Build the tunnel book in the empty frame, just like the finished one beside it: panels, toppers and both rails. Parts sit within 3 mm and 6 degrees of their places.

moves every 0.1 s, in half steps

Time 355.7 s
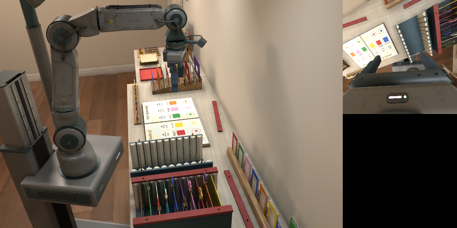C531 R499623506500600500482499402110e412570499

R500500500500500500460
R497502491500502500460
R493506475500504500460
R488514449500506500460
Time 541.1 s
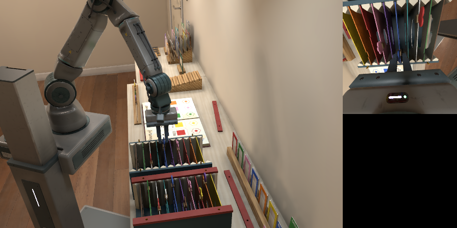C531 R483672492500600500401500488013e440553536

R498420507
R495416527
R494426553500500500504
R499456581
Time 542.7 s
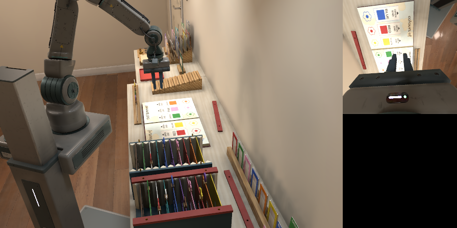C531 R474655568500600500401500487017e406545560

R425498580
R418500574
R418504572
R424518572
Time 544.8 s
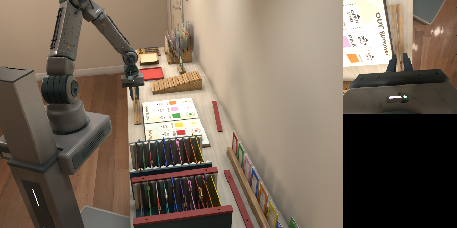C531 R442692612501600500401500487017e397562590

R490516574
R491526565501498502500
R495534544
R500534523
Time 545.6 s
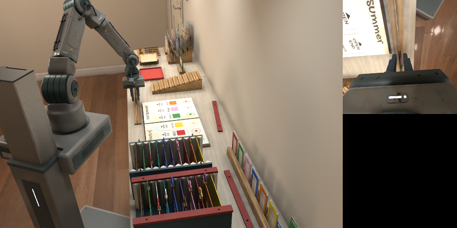C531 R440702626500600500401500486017e396572600

R499500498500500500482
hold
hold
hold
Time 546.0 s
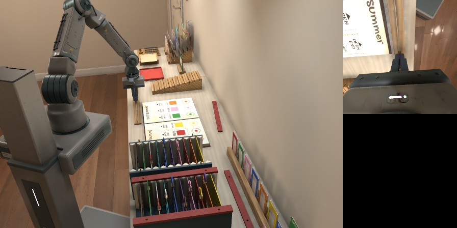C531 R440702626500600500401500486002e396572600

hold
hold
R500484500
R502464499
R505440490
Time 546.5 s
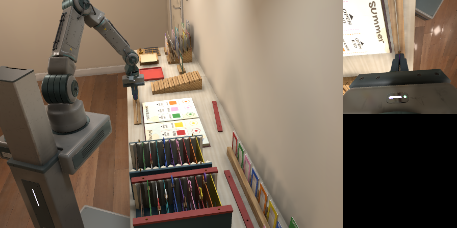C531 R440698626500600500401500486002e395570598

R510422480
R517412466
R524408453
R527408450
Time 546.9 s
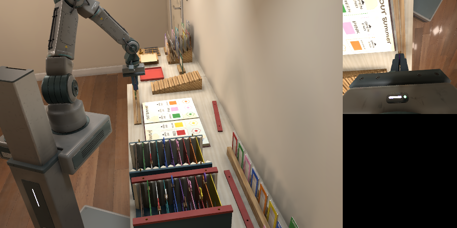C531 R444680619500600501401500486002e392558587

R530412447
R541422443
R554436438
R571458436
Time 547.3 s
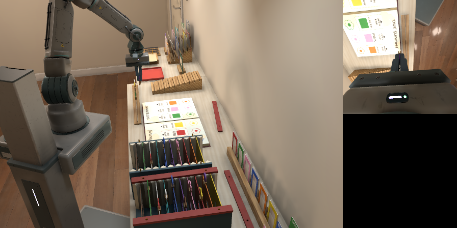C531 R452663607500600500401500486002e393549574

R581478435
R585492435499502498500
R587498435
R584500431
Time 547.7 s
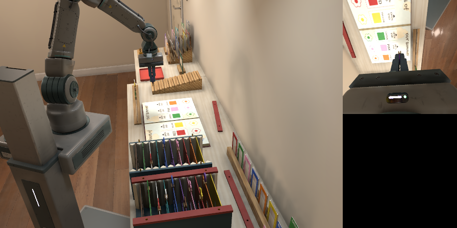C531 R468660595500600500401500487002e403550572

R580500428
R574500422
R566500417
R555500410
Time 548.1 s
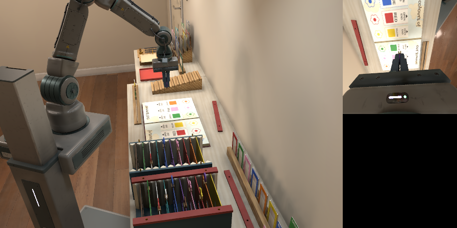C531 R487660576500600500401500487002e415552570

R548500404
R538500399
R530500395
R524500396
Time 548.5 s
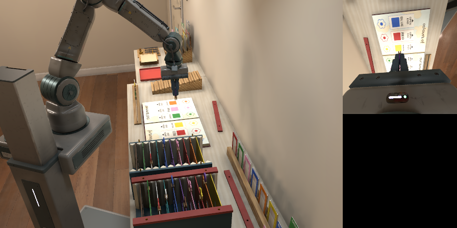C531 R496660555500600501401500487002e424552563

R521500394
R521500394
R521500394
R520500395
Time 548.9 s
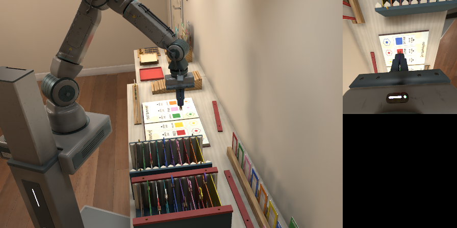C531 R501660532500600501401500487002e432553555

R519500393500502500500
R519500393e543518465
R521500394e545520465
R521500399e543520459
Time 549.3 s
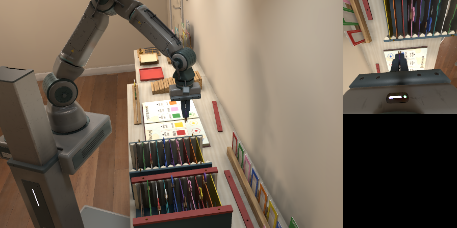C531 R505660510500600501401500488002e441556547

R518500404e539518456
R513506429e530516466
R507510461e518512481
R503508484e508508493
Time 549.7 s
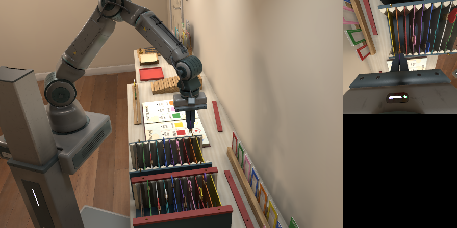C531 R508662494500600501401500488002e448560539

Re501502497
hold
hold
hold
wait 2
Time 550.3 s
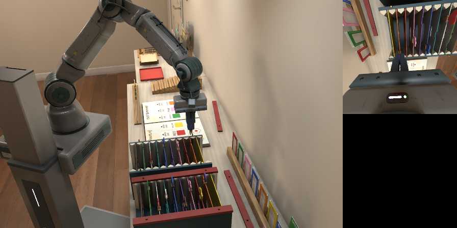C531 R509662494500600501401500488002e448560539

R500514500
R500530500498500501500
R500546500
R501552502
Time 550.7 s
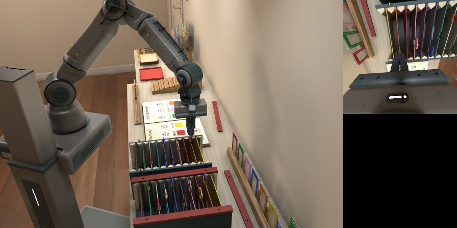C531 R509669494500600500401500488002e450562539

R500546500
R500536500
R500528500
R498522501
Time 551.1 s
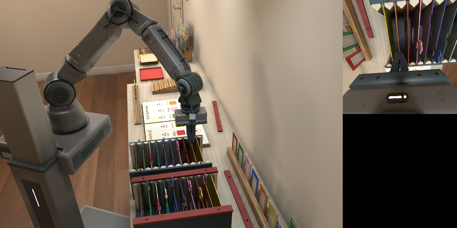C531 R509677494500600500401500488002e454566539

R498514501
R500504500
hold
hold
R500502500500500500512
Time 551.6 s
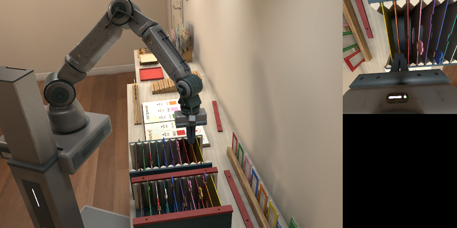C531 R509677494500600500401500488002e455567538

hold
hold
hold
hold
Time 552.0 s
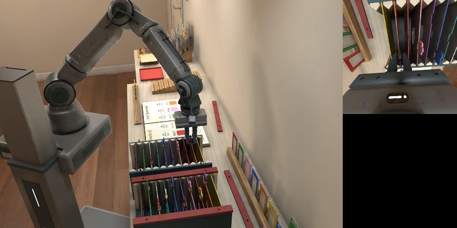C531 R508678494500600500401500488014e455567538

hold
hold
R500484500
R500464500
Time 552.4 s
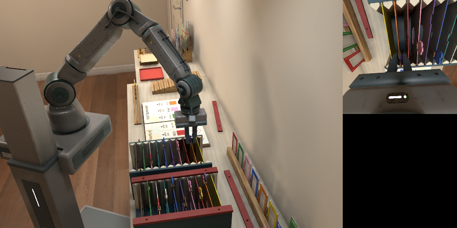C531 R509677494500600500401500488014e454566538

R500440500
R498424505
R490416525
R483424547500500500504
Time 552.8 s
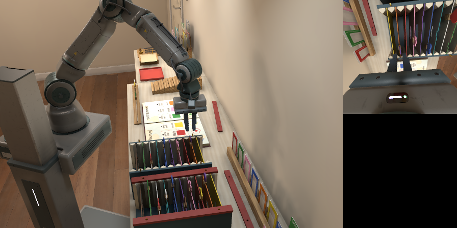C531 R508662496500600500401500488014e446559540

R480452575
R480482597
R481498607
R482500609
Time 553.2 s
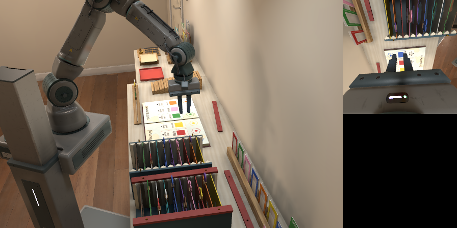C531 R503655515500600500401500488018e435553548

R481500607
R483500606
R483500606
R481500607
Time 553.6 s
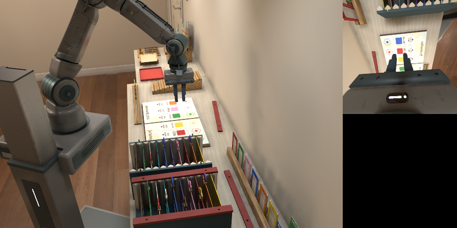C531 R499655538500600500401500488018e427551557

R481500607
R479500607
R475500607
R469500603
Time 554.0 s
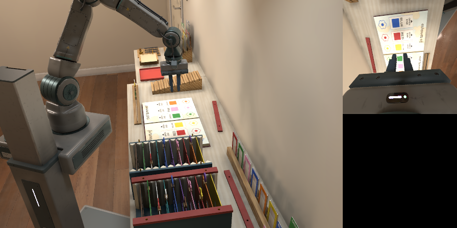C531 R494655561500600500401500488018e419551564

R459500598
R449500593500498500500
R436500587
R427500582
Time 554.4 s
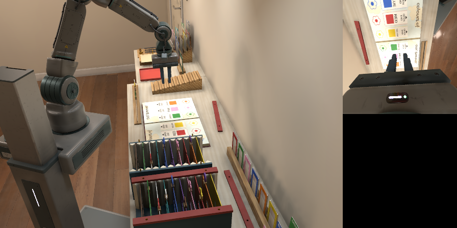C531 R483655581500600499401500487018e410550569

R420500573
R416498567
R414500561
R413506559e449490499
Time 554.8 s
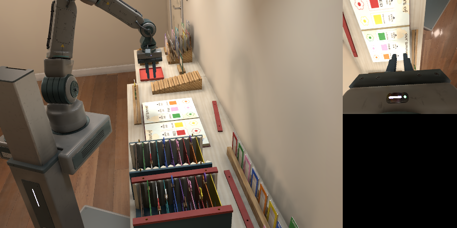C531 R465655595500600499401500487018e398547568

R418520562e455500512
R425538563e465510526
R439560560e480524544
R455576557e491534558
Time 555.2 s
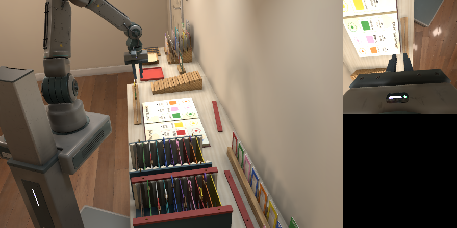C531 R449663608500600499401500487018e390549574

R466586553e500544566
R473590550e507548566
R478586544e511550560
R481578537e512546551
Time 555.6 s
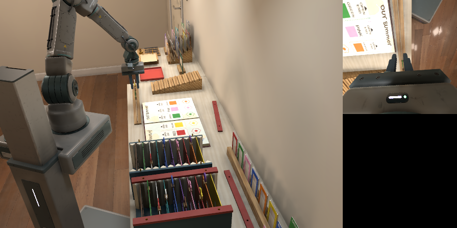C531 R442682619500600499401500487018e391559588

R490560520e513534536
R496542506e512522521
R500520500e508510510
R500506500e503502503
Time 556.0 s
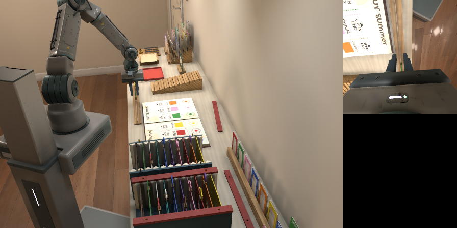C531 R441692622500600499401500487018e393565594

Re502500499
hold
hold
hold
R498502513
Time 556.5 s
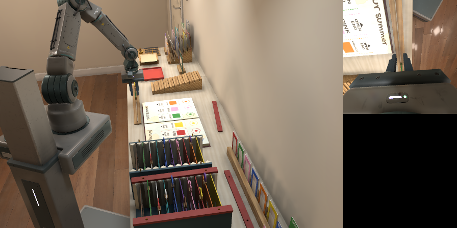C531 R441692622500600499401500487018e393565594

R497506533
R493510558
R490516574
R490526565503498501500
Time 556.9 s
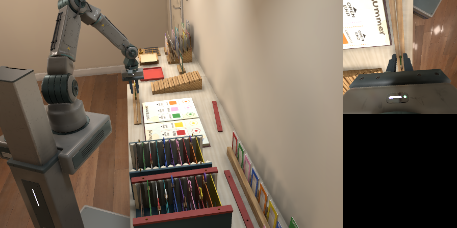C531 R439694633500600499401500487018e391571599

R493534545
R499534522
R499530509
R499518503
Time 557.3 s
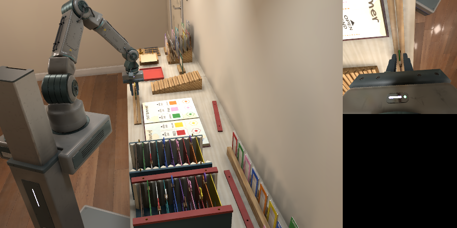C531 R438701639500600500401500486018e392577604

hold
hold
R500500500500500500482
hold
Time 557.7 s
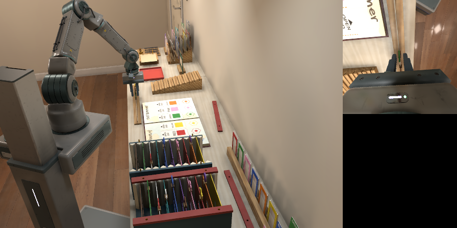C531 R438702639500600500401500486016e392577604

hold
R499500498
hold
hold
hold
